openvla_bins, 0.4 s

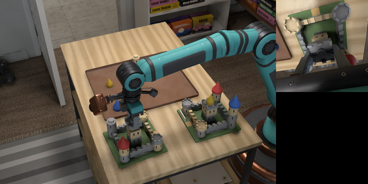R -20 112 1439, 3 75 66, 39 60 -70, 51. Camera 1165, -4 -75 -66

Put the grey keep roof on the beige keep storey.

129 142 140 128 128 128 92
